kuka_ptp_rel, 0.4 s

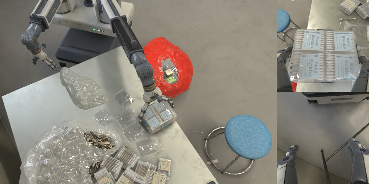R joints -5 91 13 0 -91 -85, 482 -131 384, 0 0 -100, 0 100 0, 126, tips 0 -75 146, 12 74 147, -12 74 147. L joints 36 102 267 -6 -69 101, 690 662 559, 38 40 -83, 72 -69 0, 126, tips 0 96 130, 12 -83 140, -12 -96 133. Torso joints 112. Camera 1152 691 1597, -47 -13 -88, -27 96 0

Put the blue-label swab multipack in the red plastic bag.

L: PTP_REL {A1 0.02, A2 0.46, A3 -1.0, A4 0.03, A5 -0.45, A6 -0.08}
L: SET_thumb({thumb_x 0.0, thumb_y -2.6, thumb_z 2.0})
